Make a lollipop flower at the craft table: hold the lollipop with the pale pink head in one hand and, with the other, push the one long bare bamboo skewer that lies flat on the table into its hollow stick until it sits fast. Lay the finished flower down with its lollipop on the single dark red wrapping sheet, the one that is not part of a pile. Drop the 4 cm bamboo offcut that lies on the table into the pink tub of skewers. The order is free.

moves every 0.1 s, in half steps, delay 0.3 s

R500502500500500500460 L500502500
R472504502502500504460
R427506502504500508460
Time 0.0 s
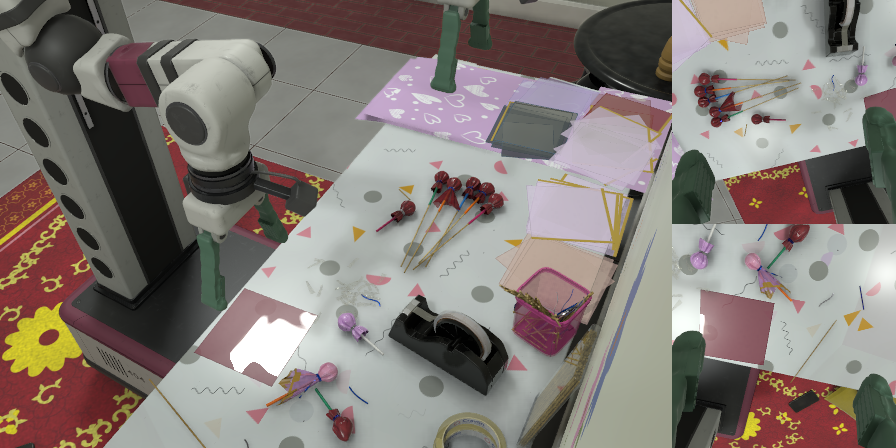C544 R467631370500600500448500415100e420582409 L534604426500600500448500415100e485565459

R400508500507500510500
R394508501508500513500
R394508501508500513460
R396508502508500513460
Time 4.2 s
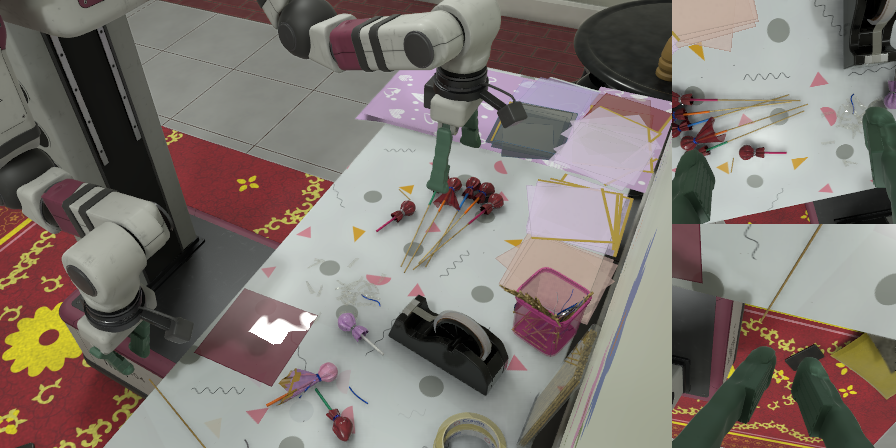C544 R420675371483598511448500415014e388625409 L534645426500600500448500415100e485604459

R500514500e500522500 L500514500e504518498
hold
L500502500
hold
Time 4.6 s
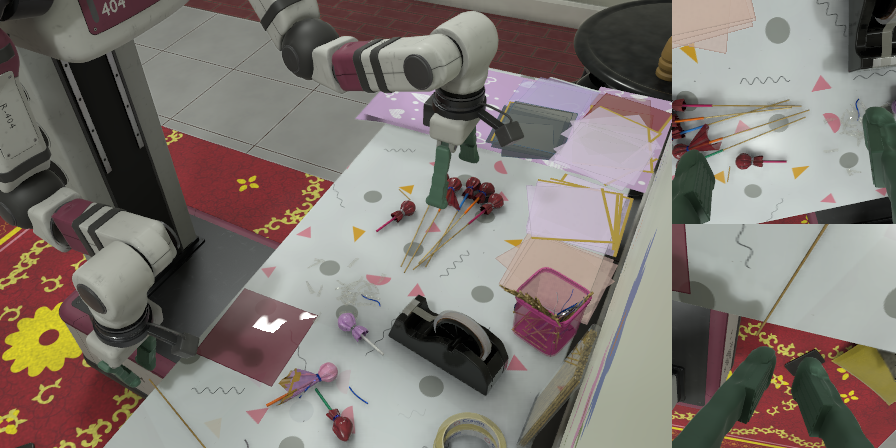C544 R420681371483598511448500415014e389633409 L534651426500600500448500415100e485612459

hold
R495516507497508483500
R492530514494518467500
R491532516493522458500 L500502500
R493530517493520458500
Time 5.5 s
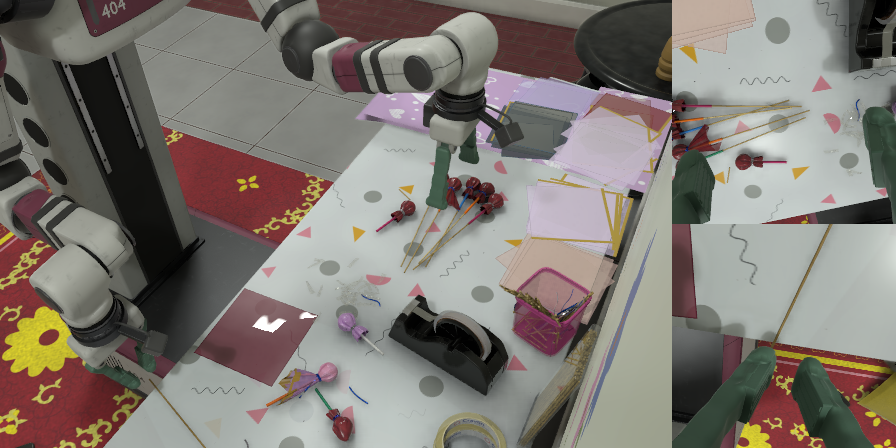C544 R418687374511599507438513423014e373631417 L534651426500600500448500415100e485613458

R491528516493520458500
R491528516494522457500
R490528515494522457500
R488526514495520462500
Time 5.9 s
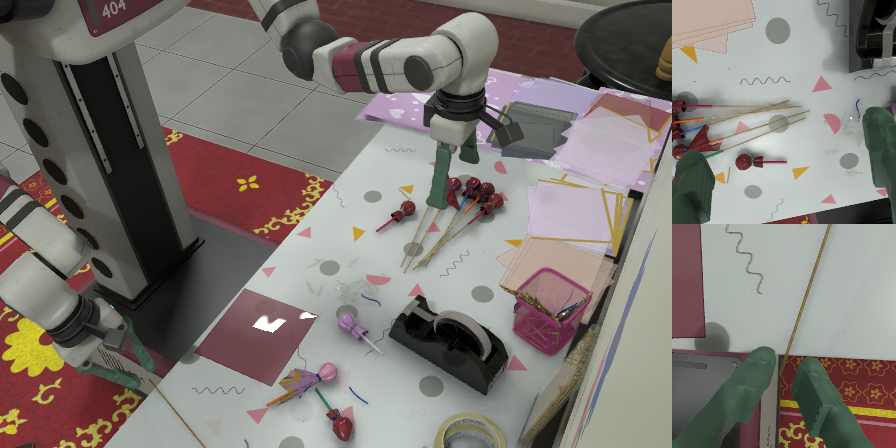C544 R417693377542591499433530432014e359624425 L534651426500600500448500415100e485613459

R491516509496512478500
R496506502
hold
R500504500
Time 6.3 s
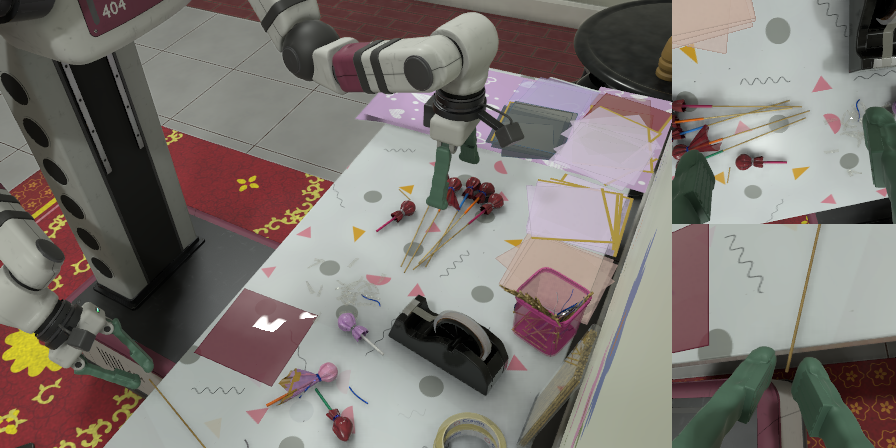C544 R415699381567573486435548441014e353619428 L534651426500600500448500415100e485613459

R503506500500500500496
R508512496
R513516495
R512516496
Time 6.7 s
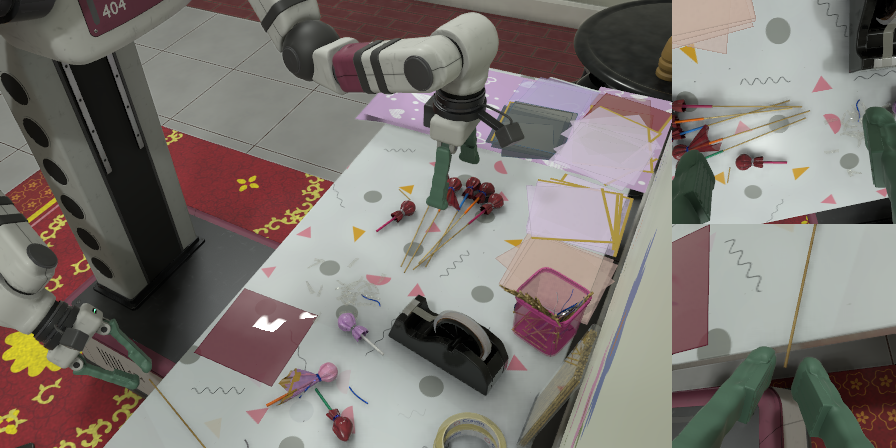C544 R414699381569571485436550442014e352619428 L534651426500600500448500415100e485613459

R508514499
R507514497
R507512497
hold
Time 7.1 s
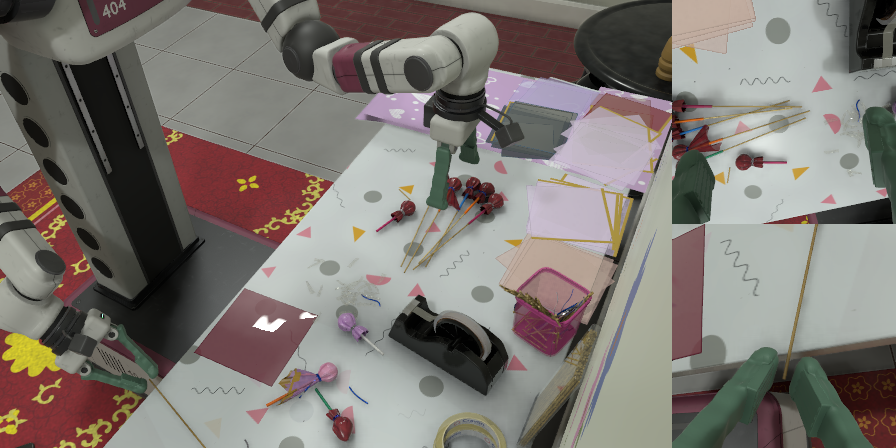C544 R417702380569571485436550442010e355621426 L534651426500600500448500415100e485613459

R500506500
R500504500500500500490
hold
hold
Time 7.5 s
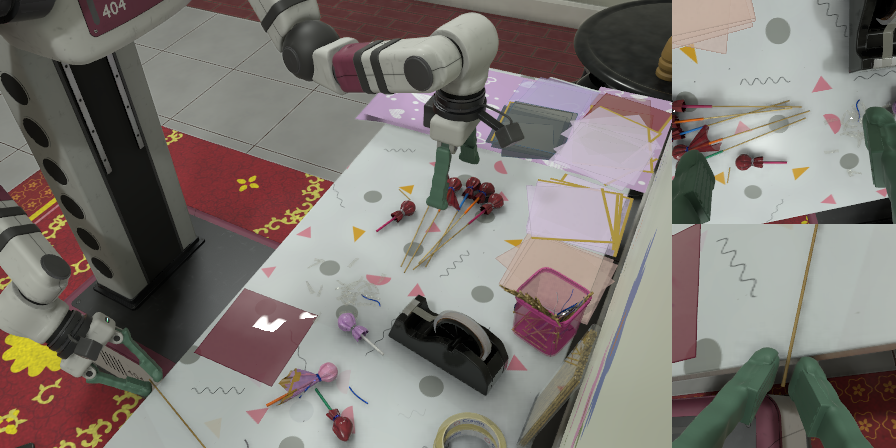C544 R418703380569571485436550442010e356622426 L534651426500600500448500415100e485613459

hold
hold
hold
hold
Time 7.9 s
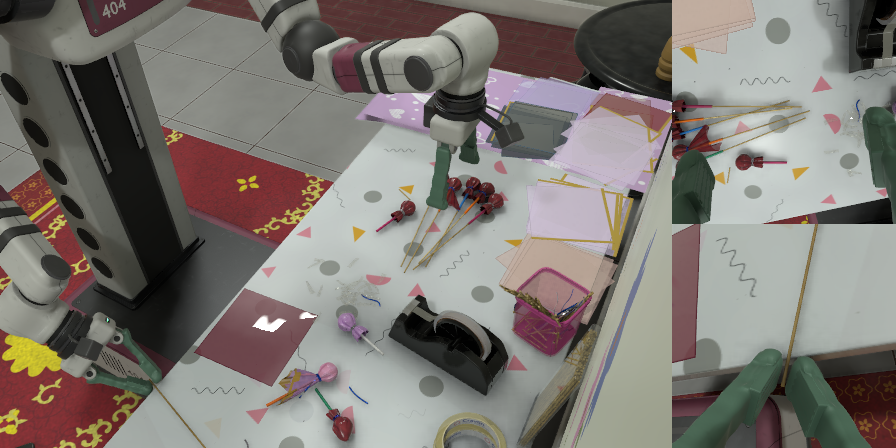C544 R418703380569571485436550442002e356622426 L534651426500600500448500415100e485613459

hold
hold
hold
hold
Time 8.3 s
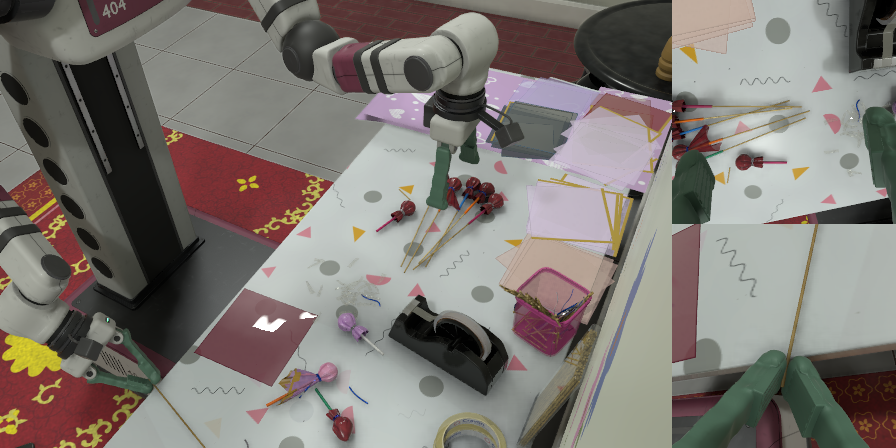C544 R418703380569571485436550442001e356622426 L534651426500600500448500415100e485613459

hold
R497474500 L485504482492498511460
R499446504 L471506465485494521460
R515436510506496499500 L466506459483492525460
R535436513510492500500 L464508460482492526500
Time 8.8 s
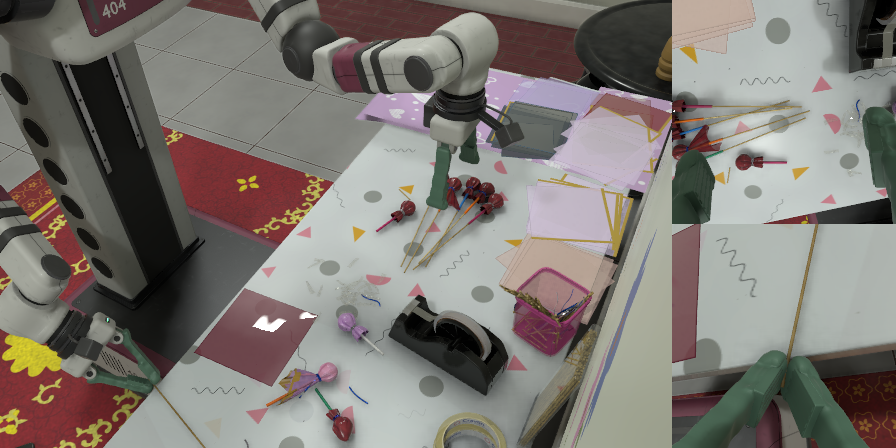C544 R418703380569571485436550442000e356622426 L534651426500600500448500415100e485613459

R560440515516488499500 L467508460482494526500
R582448519520486497500 L467506460482494526460
R594452520521484498500 L467506457482492526460
R594452520523482499500 L468506458482492526460
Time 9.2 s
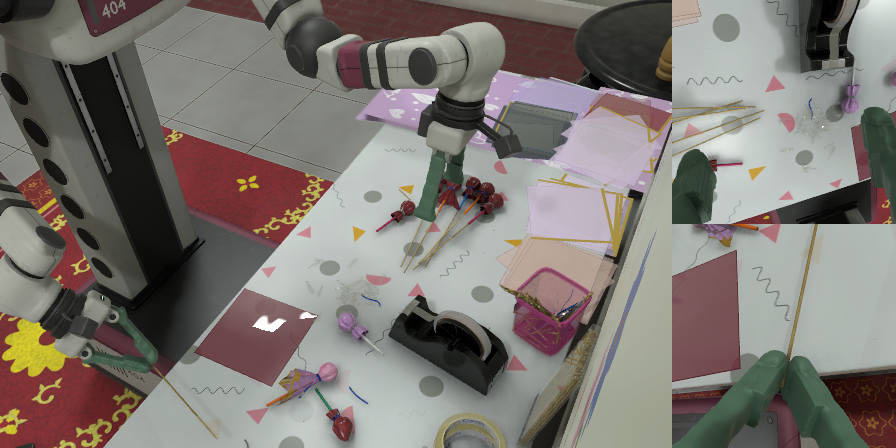C544 R421690381569572489437552442000e354619431 L527652418483598488454481413095e487612458

R592452519523482499500 L467506460481494523460
R592452519523484499500 L467506460481494523461
R591452520523484499500 L467506460482492526500
R591452520522482496500 L469506461482492526500
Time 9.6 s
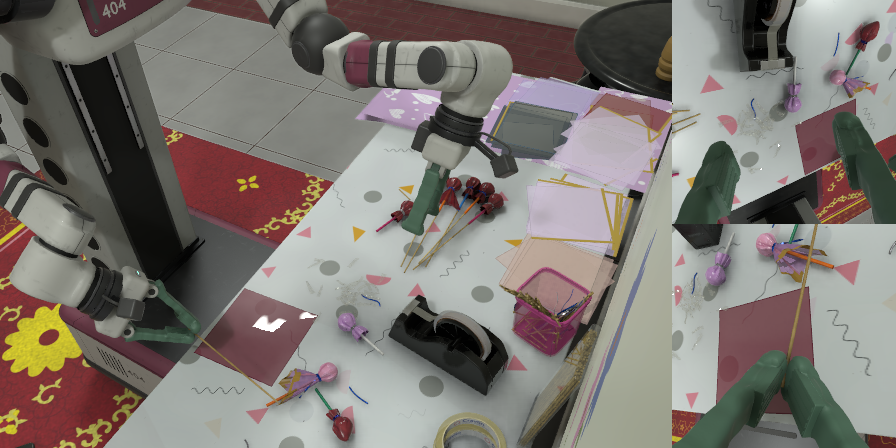C544 R441678386570571508444561444000e365626428 L520653409465590473464461415060e489611459

R592452519522482496500 L467506460482494526500
R592450519523484499500 L468504458483494525500
R591450520523484499500 L470504459481492523500
R583454517520484499500 L472504463482492522500
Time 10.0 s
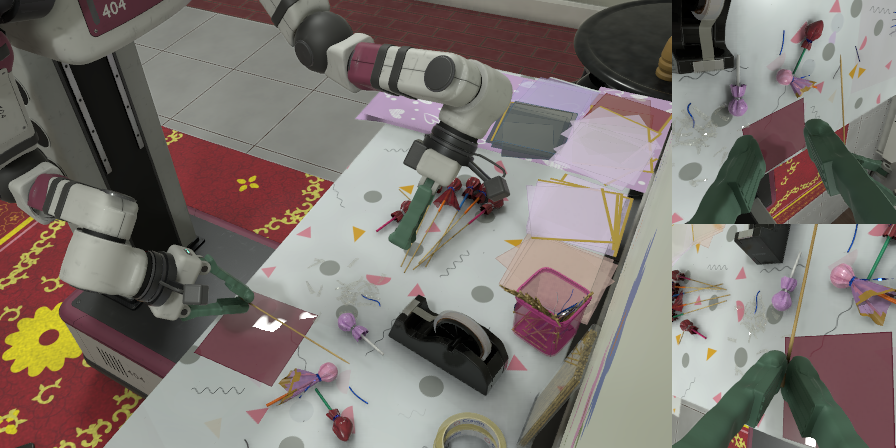C544 R464665391568566531453572449000e386633417 L511654399449575458480442421021e490610459

R549472510511490498500 L483504478490496515500
R517492504
L500502500
hold
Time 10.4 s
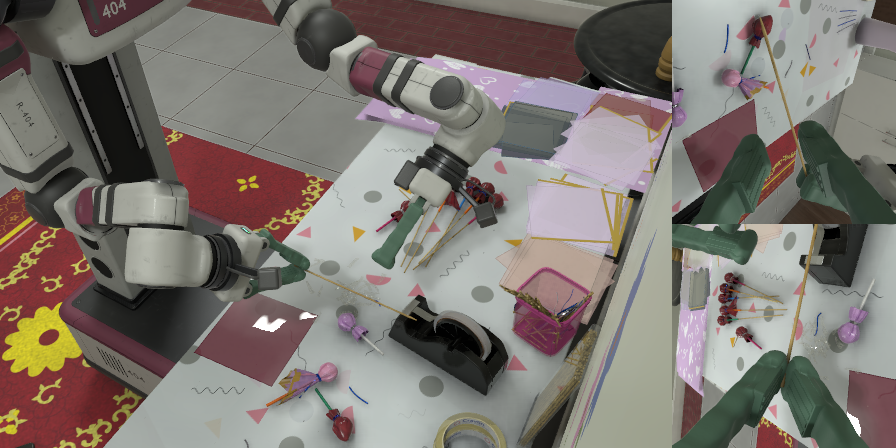C544 R481656394564561548458579455000e400634408 L505655391441561447493431428021e491609458

hold
hold
L501506498
hold
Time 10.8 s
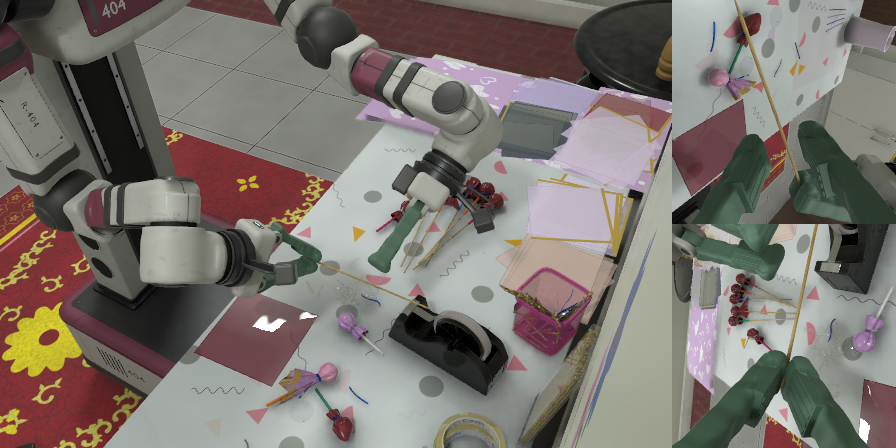C544 R483654395564559550460580456000e402634407 L504654390439559446495430429021e491608458

L501504498
L501504498
hold
hold
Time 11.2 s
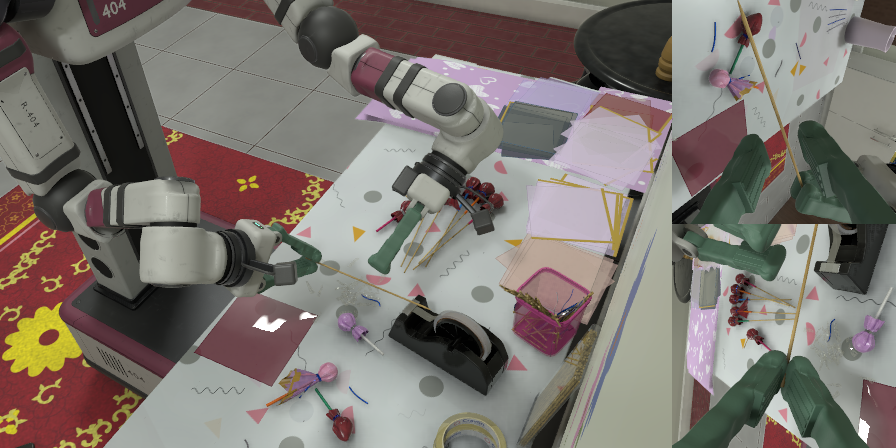C544 R483654395564559549460580456000e402634407 L504655390439559446495430429021e491608458

L486518488500500500490
L475530477
L476526478
L488518486
L495510494
hold
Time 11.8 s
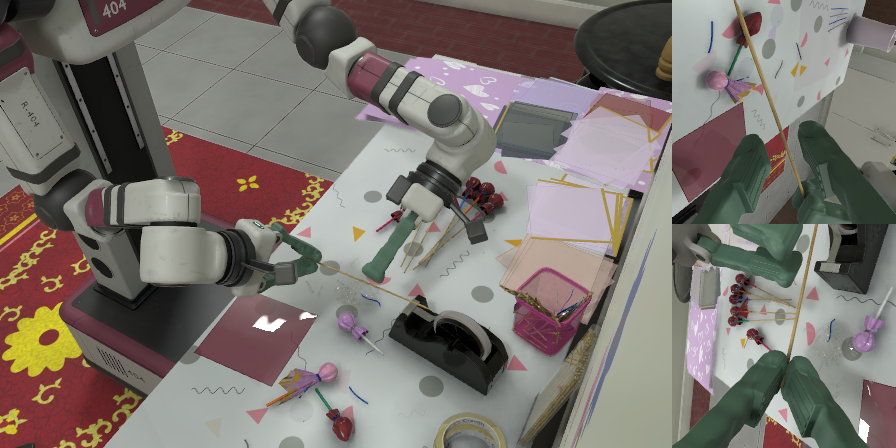C544 R483654395564559549460580456000e402634408 L501658388439558446495430429021e490607456

hold
L502502497500500500488
hold
L503504500
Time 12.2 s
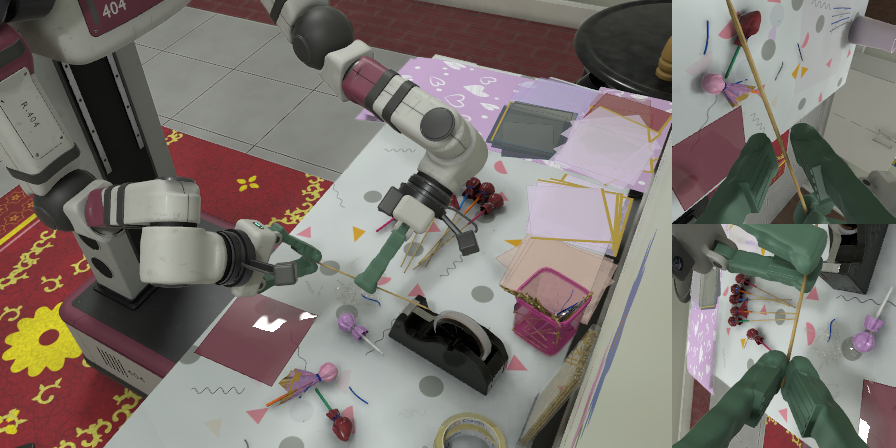C544 R483654395564559549460580456000e402634408 L499660386439559446495430429011e490606454

hold
hold
hold
hold
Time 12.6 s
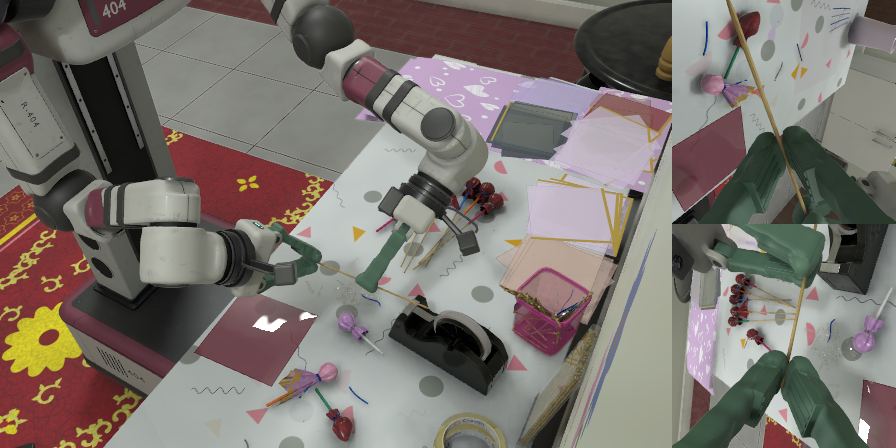C544 R483654395564559550460580456000e402634407 L499660386439559446495430429001e490606454

hold
hold
hold
R500502497500502500533
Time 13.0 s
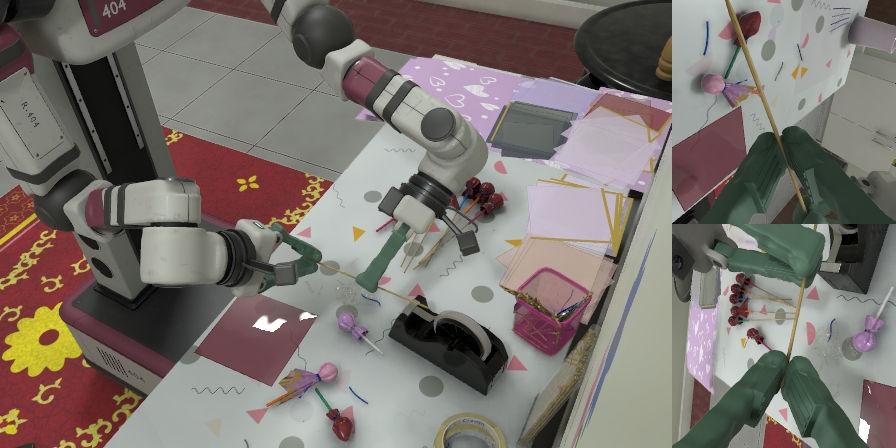C544 R483654395563559550460580456000e402634407 L500660386439559446495430429000e490606454

hold
hold
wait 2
R500502500500500500500
hold
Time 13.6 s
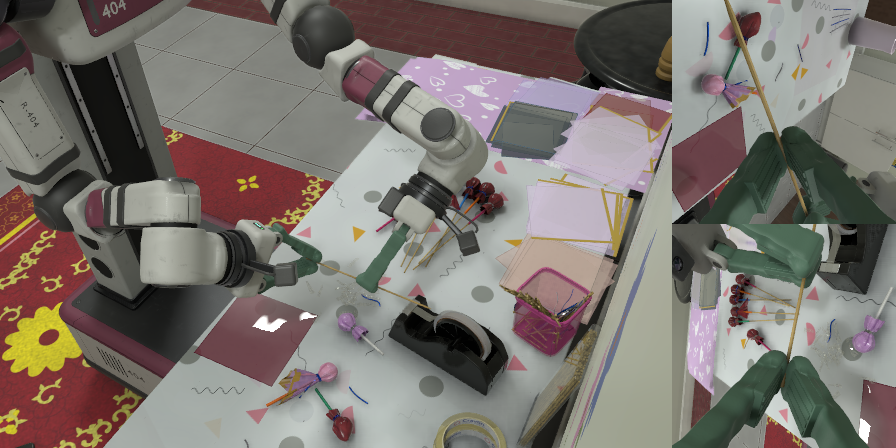C544 R483654394564559549459580456006e402634407 L500660386440559446495430429000e490606454

hold
hold
hold
hold
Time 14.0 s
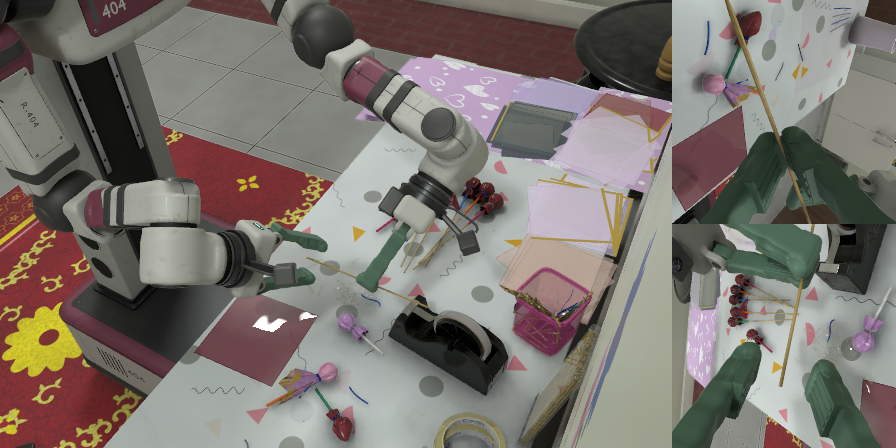C544 R483654394564559549459580456037e402634407 L500660386439559446495430429000e490606454

hold
R497498498
R489492492
R479486485
R472478478
R477480481
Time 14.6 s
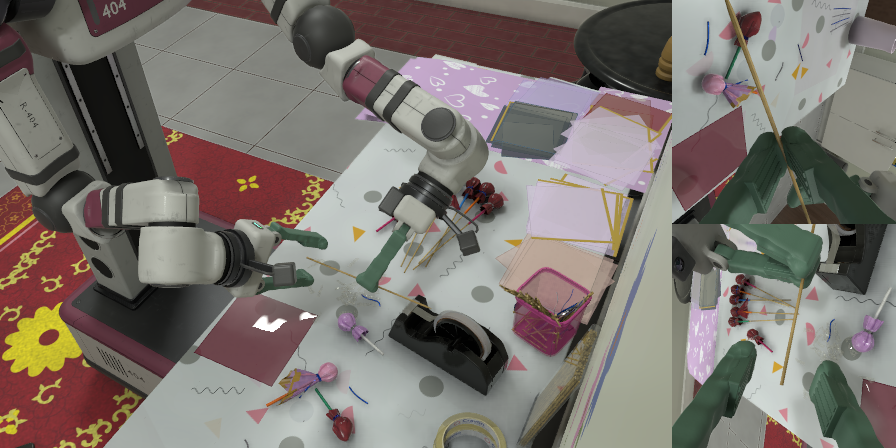C544 R482654394564559549459580456039e402634407 L500660386439559446495430429000e490606454

R489490492
R498500499
hold
hold
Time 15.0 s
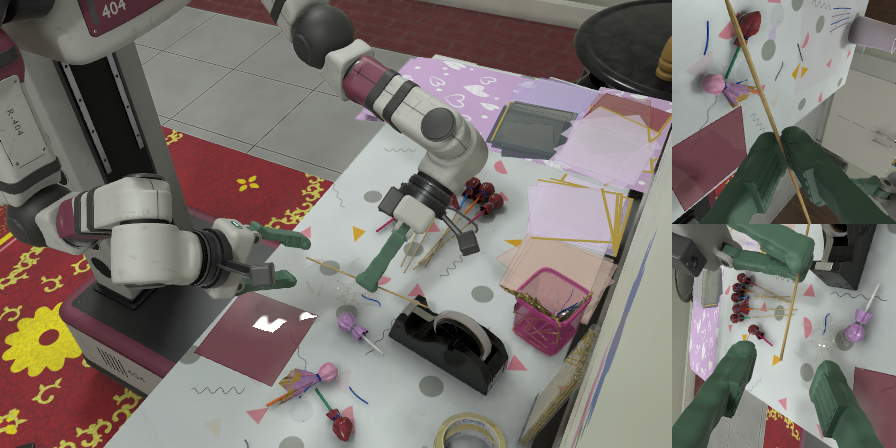C544 R477649390564559549459580456039e395634400 L500660386439559446495430429000e490606454

R513510492506512509500 L509492509490518483500
R525518486512524518500 L518480520477536467500
R529520484515528520500 L523476526475542463500
R527520482515530520500 L522476528476544461500
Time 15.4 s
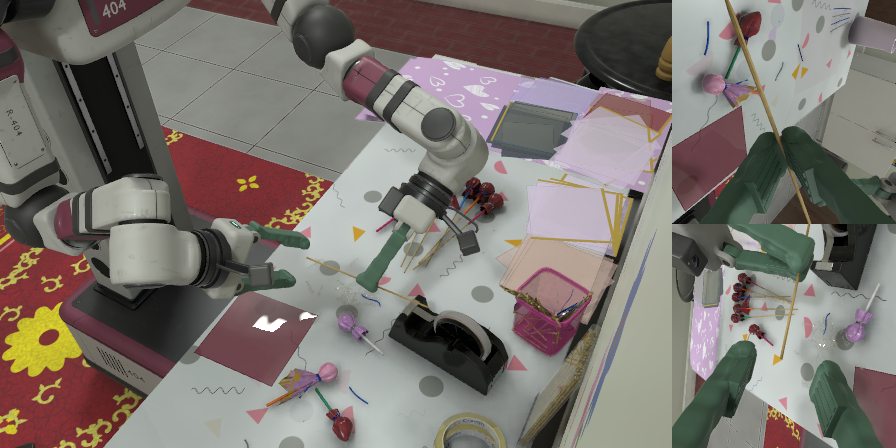C544 R478650389564560548456580459039e396634400 L500659387440560448488428431000e489606454

R524520483514530522500 L519476525476544461500
R520522485514528522500 L518478523476542461500
R519522487513528519500 L521480522476542461500
R518524485513528519500 L521482519475544463500
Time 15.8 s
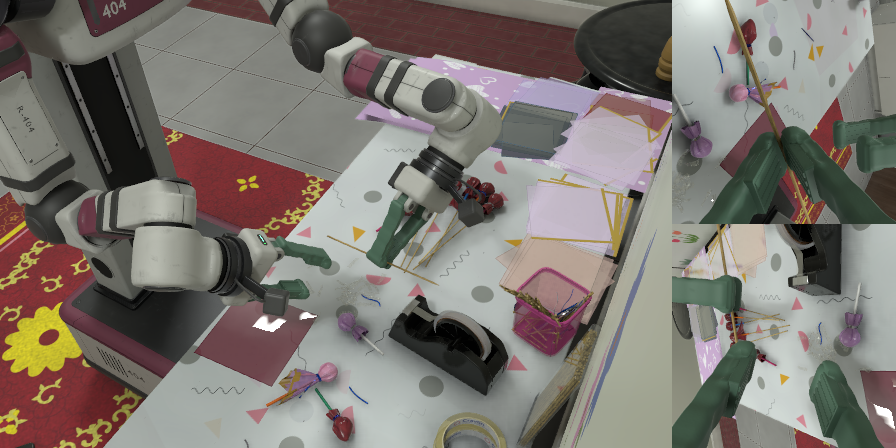C544 R484653386564564542439576478039e401634401 L505654392443568454451427453000e489608456

R516524484514528522500 L520484517475544463500
R512526486514530522500 L521486512476542461500
R511526488512530521500 L520488509476542461500
R508526489512528521500 L519490508476542461500
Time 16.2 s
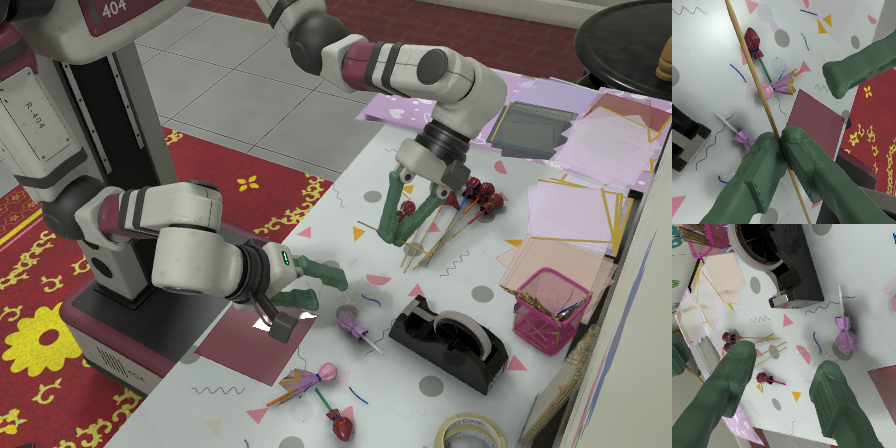C544 R488658383561570537425566500039e407633402 L509649397449575458421440487000e488610458

R505526489511528522500 L520492507476542461500
R504526491510528524500 L520494502476544461500
R500528493509526526500 L520496499476544461500
R499528492507526525500 L520496497476542461500
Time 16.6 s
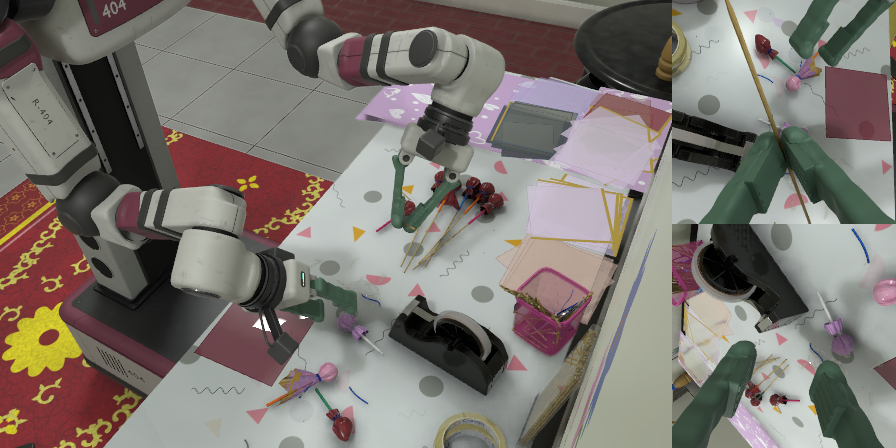C544 R490664380556577530417549527039e413632403 L514646399461582458409471529000e486612459

R497528493507528525500 L521498495475540463500
R497528493509528526500 L521500491472542463500
R495530494509526526500 L522506486472542463500
R493530493509526526500 L522508483472542463500
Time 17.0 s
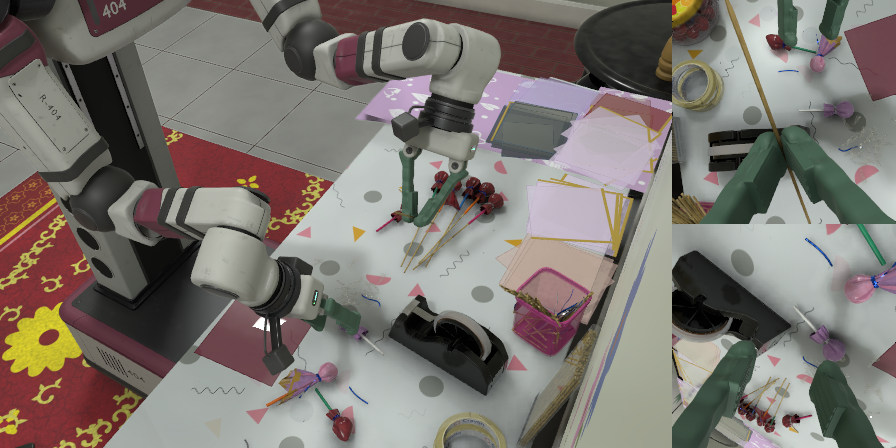C544 R490670378546585525417531547039e418631403 L519644399471584453420506559000e485613459

R490530493509528526500 L521510481472542463500
R489530495507528525500 L520512475471542462500
R488532496507526525500 L521514471471542462500
R490532497510526524500 L520518468471542462500
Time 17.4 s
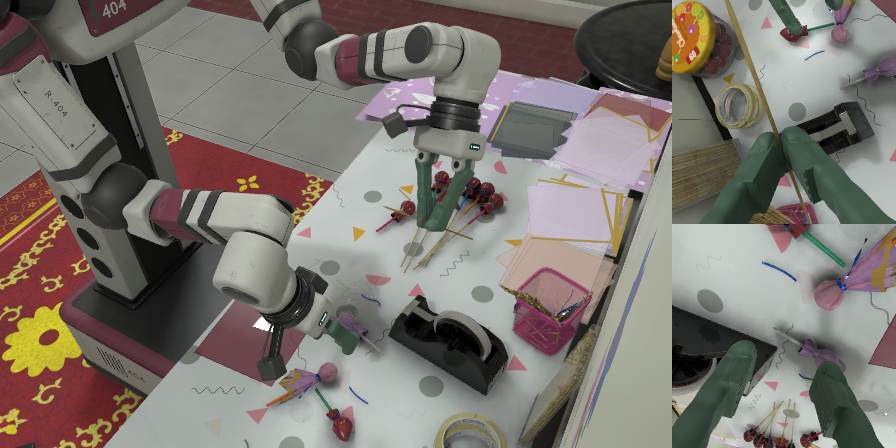C544 R489676377533591524425510565039e422629402 L523645395477580444449539577000e486614461

R488532496510528524500 L520522465471542465500
R488530496507528525500 L519524462471542465500
R488530496507526525500 L519524459472540463500
R489528495508524523500 L518524461474538464500
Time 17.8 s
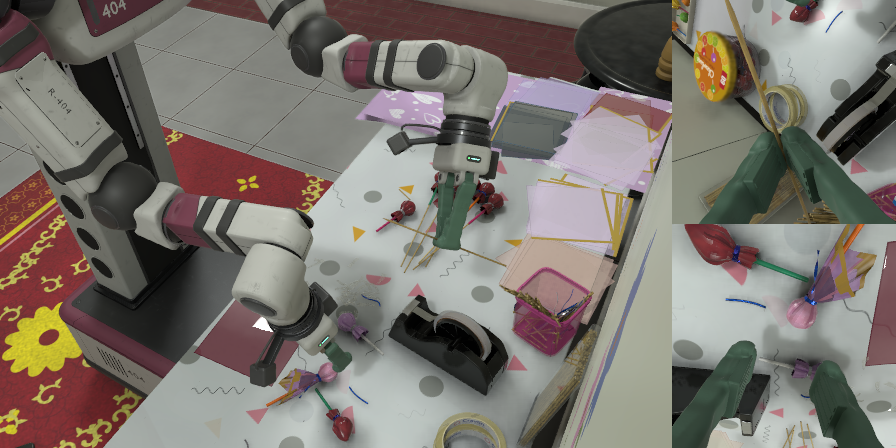C544 R486682376522594524438494578039e425628400 L527648389479573435484563576000e488613461

R492518497505516513500 L511516474482524477500
hold
R500502500500500500500
L500502500
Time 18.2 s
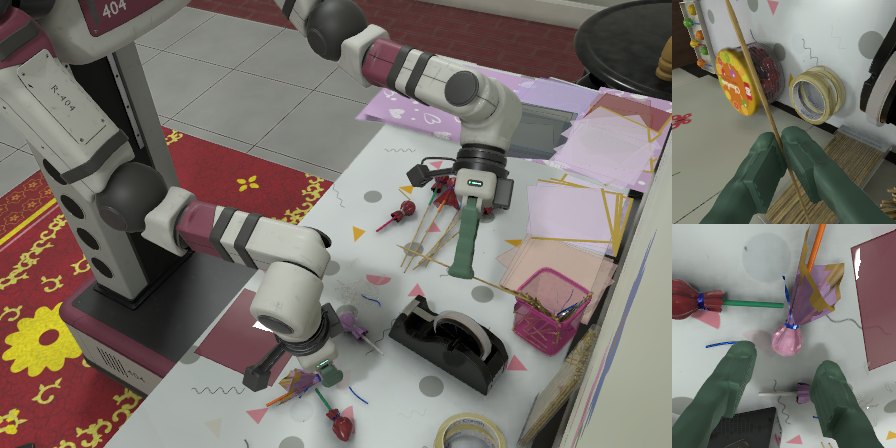C544 R484688375510596527456480587039e429625396 L531653381476565428522576561000e495605458

hold
R502506501500500500497
R506524509500498500500
R510544517500494500500
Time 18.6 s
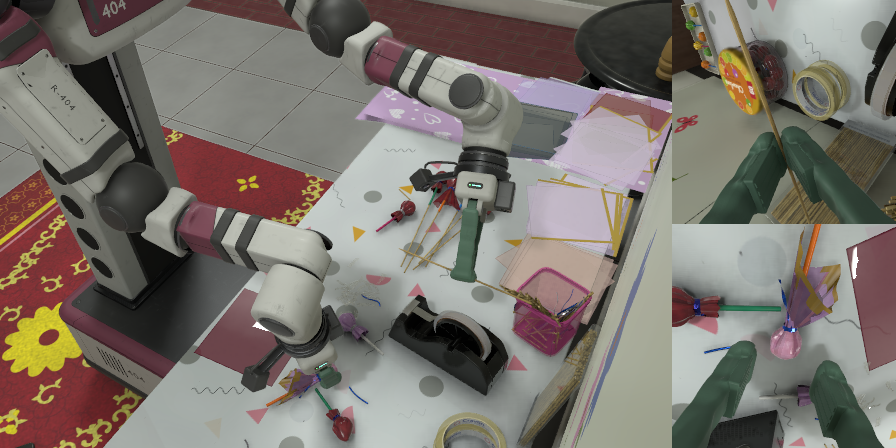C544 R484688375510596527457479588039e429625396 L531653381477564427524576560000e496603457

R508544516
R506534512
R504530508
R503528507
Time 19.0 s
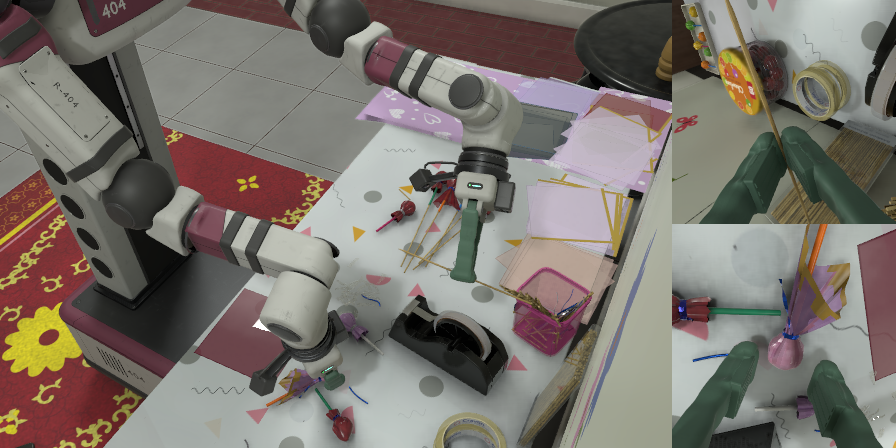C544 R485694378509596528455479587036e432624396 L531653381477564427524576560000e496603457

R502518504
hold
hold
R503504500500500500493
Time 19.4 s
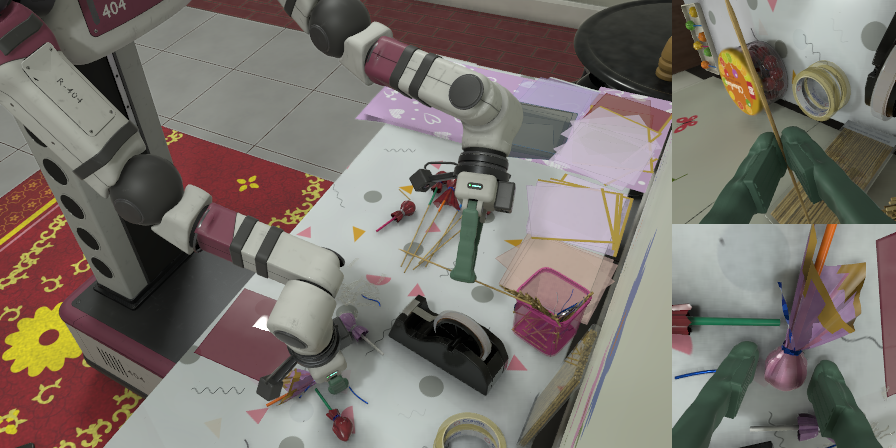C544 R485700380509596528454479587036e435622396 L531653381477564427524576560000e496603457

hold
hold
hold
R500504500
hold
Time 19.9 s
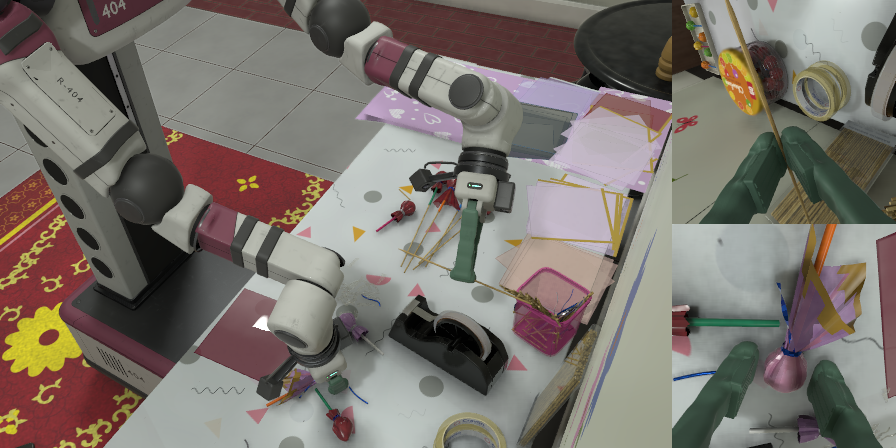C544 R485700380509596527455479587034e435622396 L531653381477564427524576560000e496603457

R500506500
R503506500500500500471
hold
hold
hold
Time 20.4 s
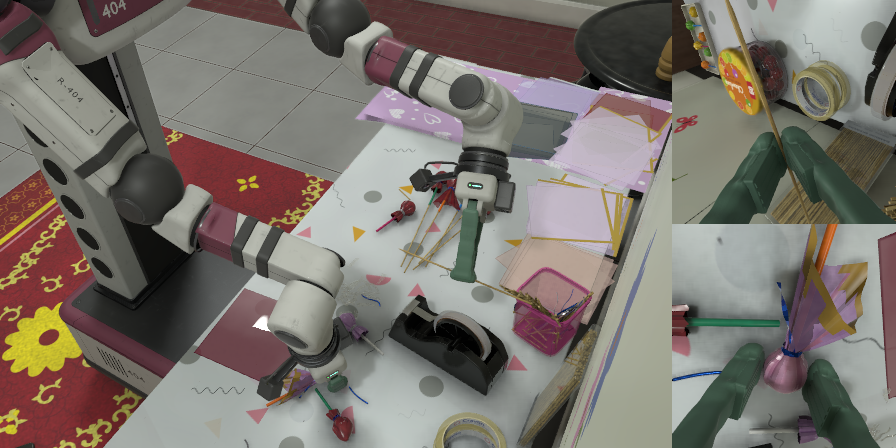C544 R486700380509596527455479587029e435621396 L531653381477564427524576560000e496603457

hold
hold
hold
R500504500
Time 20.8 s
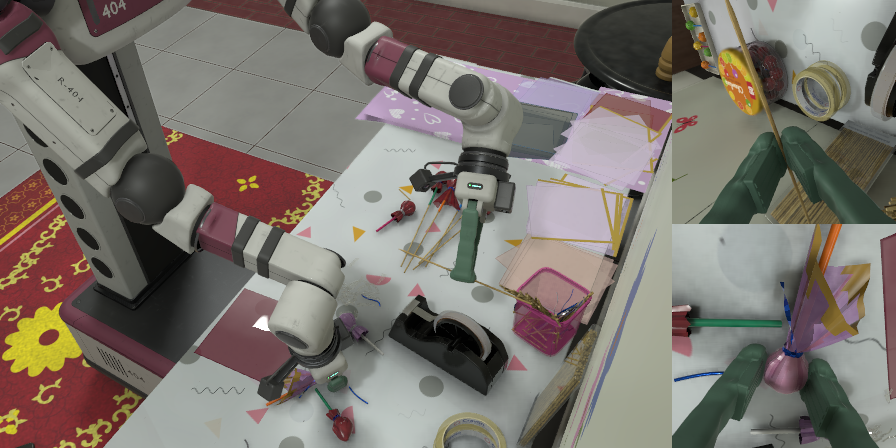C544 R486700380509596527455479587025e435621395 L531653381477564427524576560000e496603457

hold
hold
R502476501
R500450503
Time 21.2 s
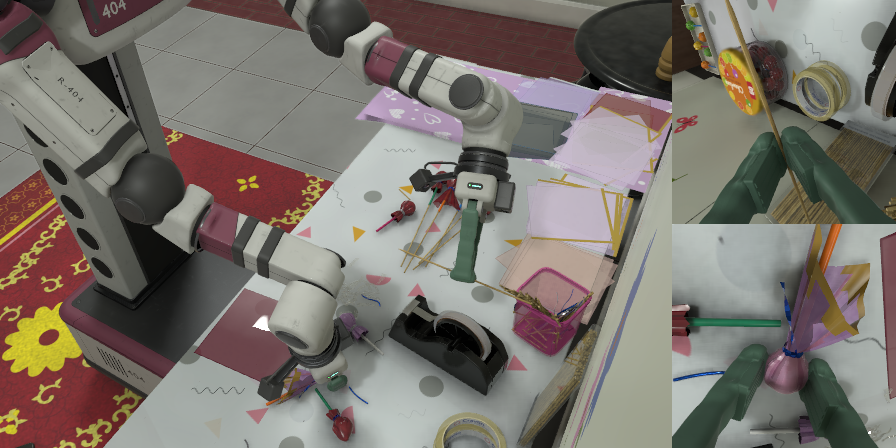C544 R486700380509596527455479587024e435621396 L531653381477564427524576560000e496603457

R498442506501496496500
R499446509501488488500
R499454512501478478500
R501464513502468470500
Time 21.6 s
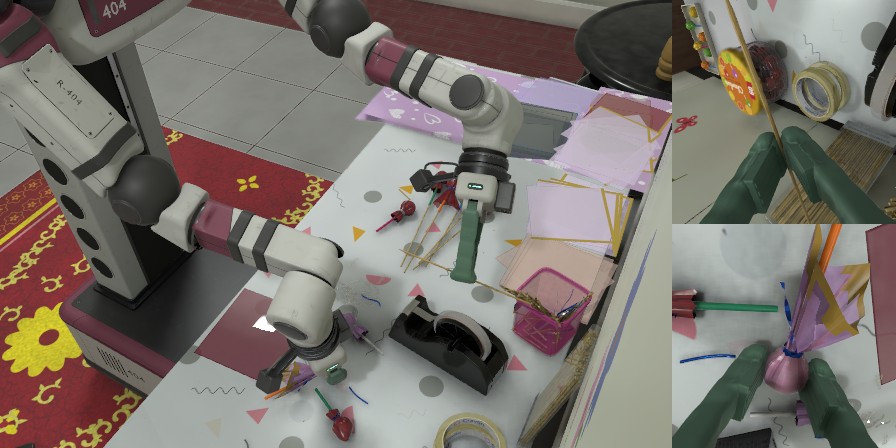C544 R486694380509596527455480587024e432624398 L531653381476564427524576560000e496603457

R502468514502462462500
R501468516503462461500
R498466516502464462500
R498466516502464462500
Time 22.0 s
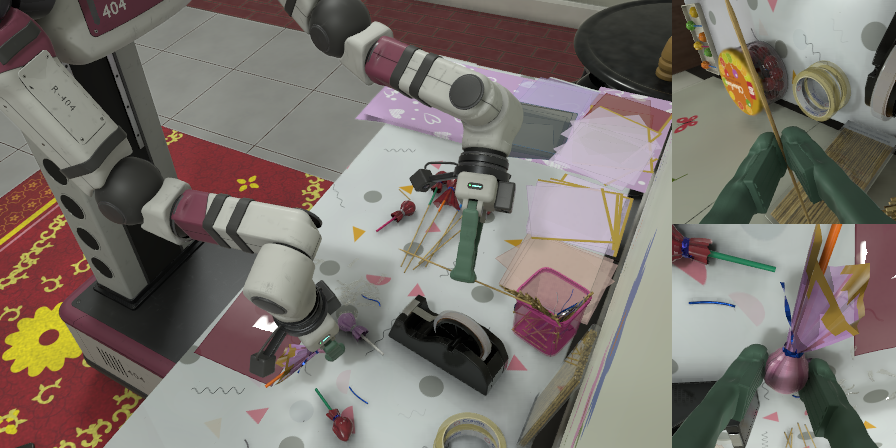C544 R486682382522593530436490576024e423629403 L531653381476564427524576560000e496603457

R500468517502462462500
R499468519502462462500
R499468519502464462500
R498468520502464462500
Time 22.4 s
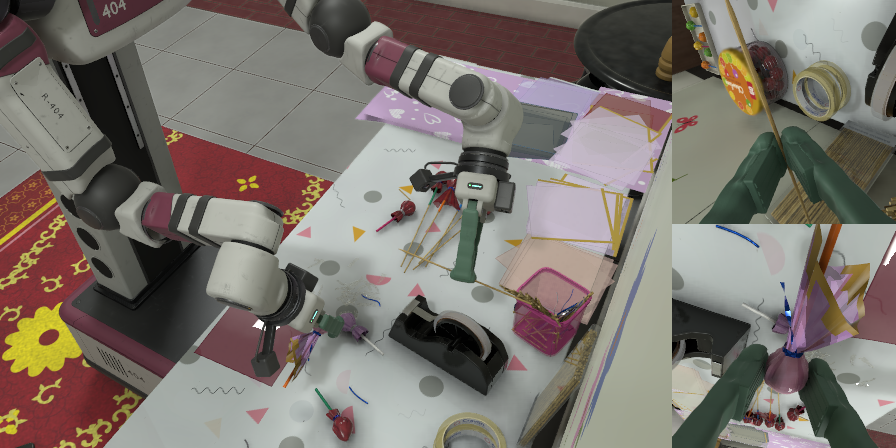C544 R485675385537585538419509558024e417631403 L531653381477564427524576560000e496603457

R499468522503464461500
R499470522502464462500
R500470524500462461500
R500470524499462463500
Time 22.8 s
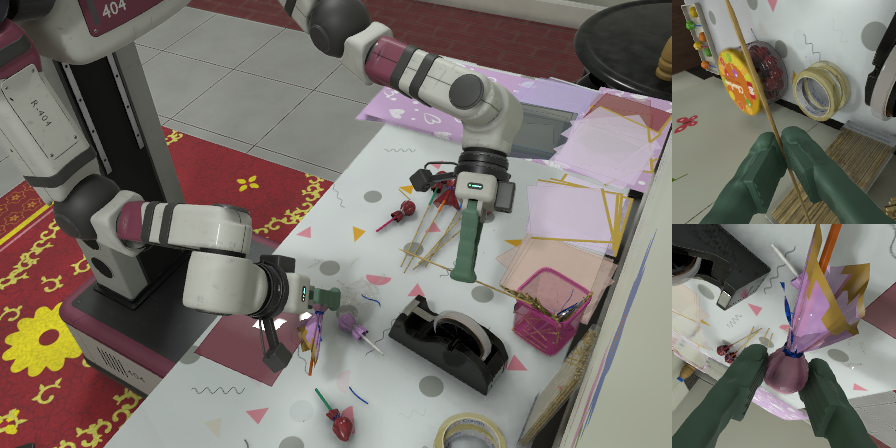C544 R485668390547572551412534534024e411632401 L531653381477564427524576560000e496603457

R499472526499462463500
R498472528499462463500
R498472528499462463500
R499474529498464464500
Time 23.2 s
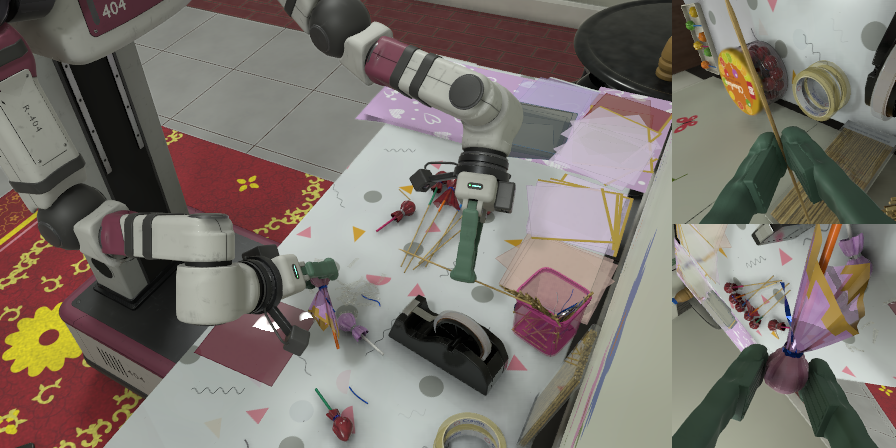C544 R485660395549558565419559509024e408632396 L531653381477564427524576560000e496603457

R498474530498462464500
R500474532498462464500
R498476530498462464500
R498478530500464466500
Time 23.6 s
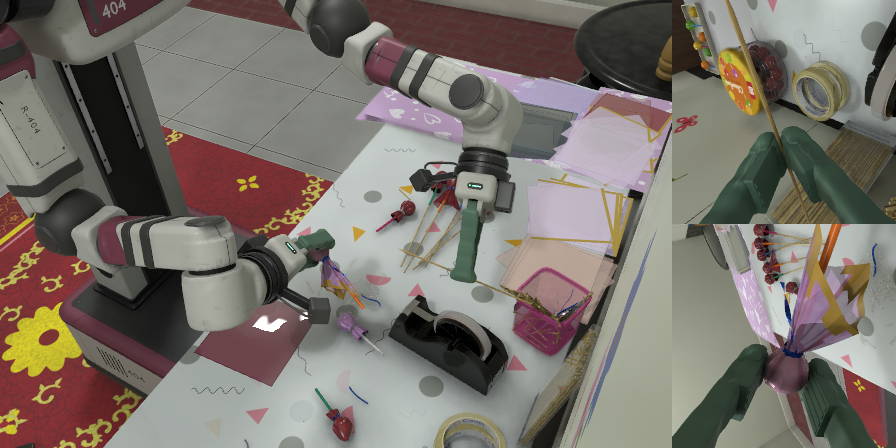C544 R484653402542544579443581485024e410631393 L531653381477564427524576560000e496603457

R499486519501478478500
hold
hold
hold
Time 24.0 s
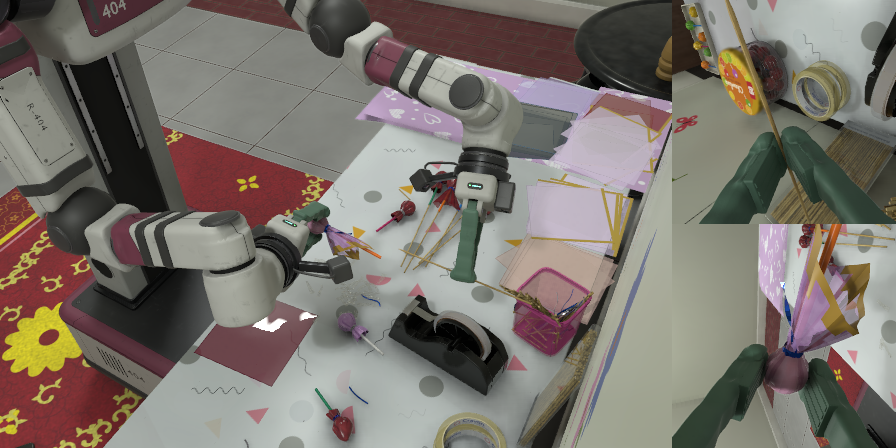C544 R484647409530535589471592473024e414630392 L531653381477564427524576560000e496603457

L495506504
L488508506502500501500
L486508510503500502500
L487506508
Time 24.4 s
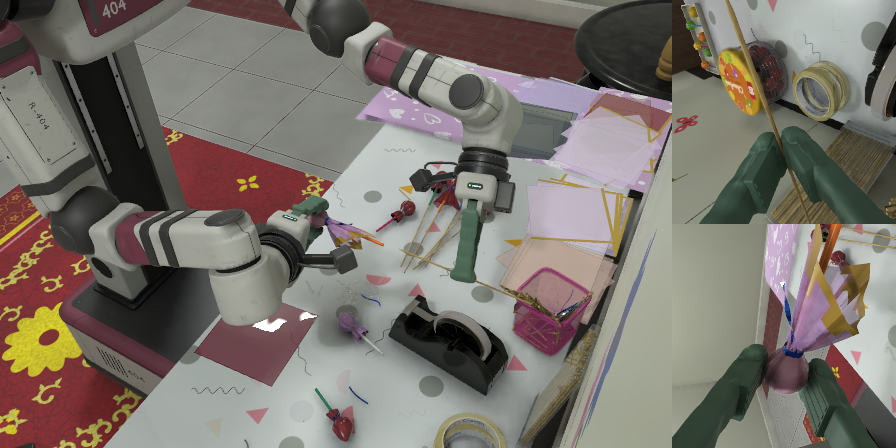C544 R484647409529535589473592473024e414630392 L531653381477564427524576560000e496603457

L492504504500500503500
L497504500
hold
hold
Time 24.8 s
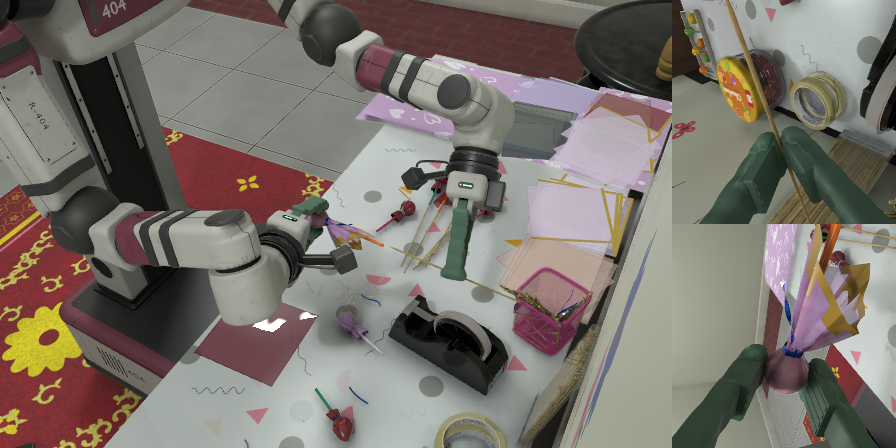C544 R484647409529535589473592473024e414630392 L528654383476565428523576561000e493607459

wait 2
L496502499
L492502501
L488502504
L489502505
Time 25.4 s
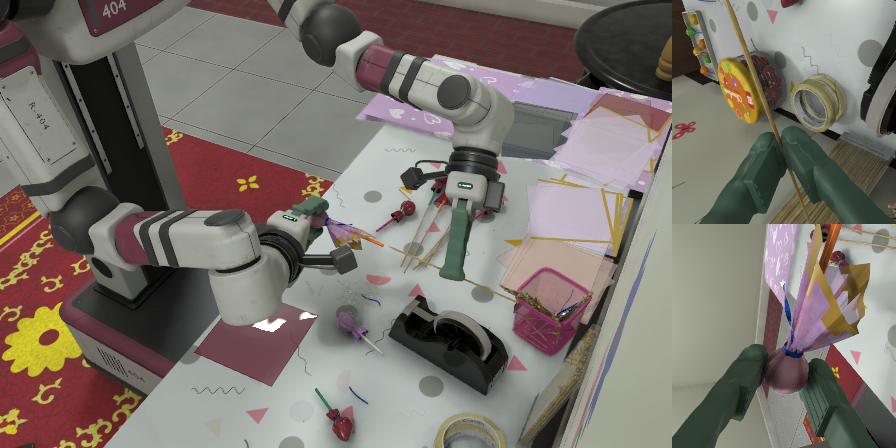C544 R484647409529535589473592473024e414630392 L527654383475565428522576561000e492608459

L489502505
L488502506
L488500506
L488502506
